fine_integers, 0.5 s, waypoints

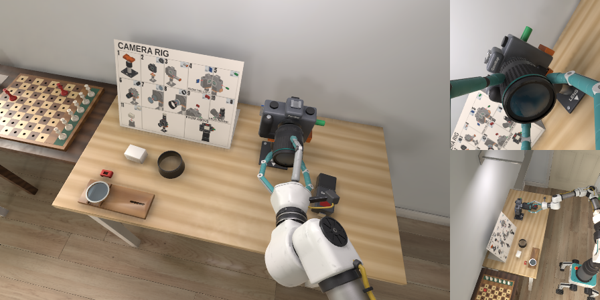R 764 -395 212, 95 3 -32, -32 4 -95, 70, tips 0 -40 198, 35 22 199, -36 23 199. Base. Camera 392 -295 767, 52 9 -85, 21 -98 2
76399,-39537,21171,-14191,14461,-9834,6994,0,-3972,19776,3507,2232,19919,-3603,2313,19946,0,0,0

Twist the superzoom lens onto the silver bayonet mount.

77641,-39559,21301,-14158,14421,-9864,5511,0,-241,18838,-1538,-1006,17775,1654,-845,17747,-3,-3,-1
